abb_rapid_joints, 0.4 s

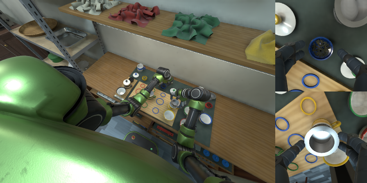R joints -11 9 118 32 -99 139, 498 -81 970, 0 0 -100, -41 -91 0, 64, tips 0 -41 146, 12 41 147, -12 41 147. L joints -13 25 81 24 -72 129, 668 57 893, 15 9 -99, 50 -87 0, 66, tips 0 42 145, 12 -40 147, -12 -41 147. Torso joints 640. Base. Camera 94 33 1630, 45 25 -86, 49 -87 0
T_ROB_R: MoveAbsJ [-11.0,9.2,117.8,32.3,-99.5,138.9], vmax, fine, tool0;
T_ROB_R: g_MoveTo 64.3;
T_ROB_R: Set_thumb [0.0,-40.7,145.5];
T_ROB_R: Set_index [11.5,40.6,146.8];
T_ROB_R: Set_middle [-11.5,40.9,146.7];
T_ROB_L: MoveAbsJ [-13.3,24.8,81.1,23.6,-72.0,128.9], vmax, fine, tool0;
T_ROB_L: g_MoveTo 65.8;
T_ROB_L: Set_thumb [0.0,42.3,145.4];
T_ROB_L: Set_index [11.5,-39.7,146.9];
T_ROB_L: Set_middle [-11.5,-41.5,146.5];
Set_torso [640.1];
Set_base [0.0,0.0,0.0];

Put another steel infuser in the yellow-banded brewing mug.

T_ROB_R: MoveAbsJ [-10.9,6.7,114.7,31.9,-94.6,135.7], vmax, fine, tool0;
T_ROB_R: g_MoveTo 49.5;
T_ROB_R: Set_thumb [0.0,-36.3,145.3];
T_ROB_R: Set_index [11.5,36.9,146.7];
T_ROB_R: Set_middle [-11.5,37.0,146.6];
T_ROB_L: MoveAbsJ [-13.2,24.5,78.8,24.0,-69.6,127.7], vmax, fine, tool0;
T_ROB_L: g_MoveTo 57.9;
T_ROB_L: Set_thumb [0.0,37.6,145.4];
T_ROB_L: Set_index [11.5,-35.8,146.9];
T_ROB_L: Set_middle [-11.5,-37.8,146.5];
Set_base [0.0,-0.1,0.0];
